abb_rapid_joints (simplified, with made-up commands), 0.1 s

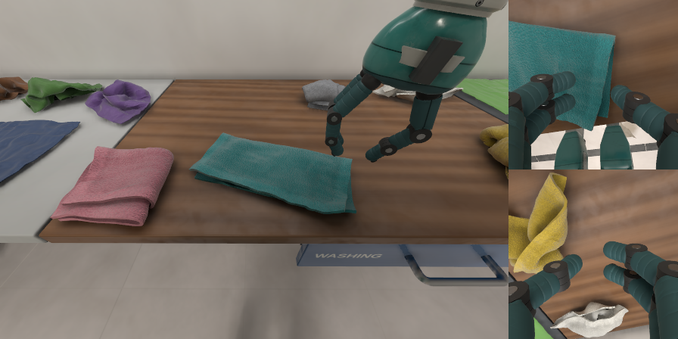R joints 66 95 -60 111 92 -73 -42, 432 -404 961, 17 1 -99, 23 97 4, 18, tips 0 -19 145, 12 17 147, -12 17 147. L joints 101 4 -85 69 -91 83 -23, 394 -146 876, 4 10 -99, -33 -94 -11, 32, tips 0 25 145, 12 -24 147, -12 -24 147. Torso joints 478. Base. Head 0 45. Camera 189 0 1034, 71 0 -71, 0 -100 0
T_ROB_R: MoveAbsJ [65.9,95.1,-59.6,111.4,92.0,-72.7,-42.1], v10, fine, tool0;
T_ROB_R: g_MoveTo 18.5;
T_ROB_R: Set_thumb [0.0,-18.6,145.4];
T_ROB_R: Set_index [11.5,17.1,146.5];
T_ROB_R: Set_middle [-11.5,16.8,146.5];
T_ROB_L: MoveAbsJ [100.9,3.6,-85.1,69.4,-91.0,83.5,-23.0], v10, fine, tool0;
T_ROB_L: g_MoveTo 31.7;
T_ROB_L: Set_thumb [0.0,24.8,145.4];
T_ROB_L: Set_index [11.5,-23.9,146.6];
T_ROB_L: Set_middle [-11.5,-24.1,146.7];
Set_torso [478.0];
Set_base [0.0,0.0,0.0];
Set_head [0.1,45.0];

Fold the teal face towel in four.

T_ROB_R: MoveAbsJ [65.8,95.1,-59.6,110.6,92.0,-72.5,-45.2], v40, fine, tool0;
T_ROB_R: Set_thumb [0.0,-18.3,145.3];
T_ROB_R: Set_index [11.5,17.6,147.3];
T_ROB_R: Set_middle [-11.5,16.9,146.5];
T_ROB_L: MoveAbsJ [101.0,1.2,-85.2,65.8,-90.8,83.7,-22.2], v150, fine, tool0;
T_ROB_L: g_MoveTo 31.9;
T_ROB_L: Set_thumb [0.0,25.0,145.4];
T_ROB_L: Set_index [11.5,-23.7,146.5];
T_ROB_L: Set_middle [-11.5,-24.2,146.7];
Set_base [0.0,0.2,0.0];
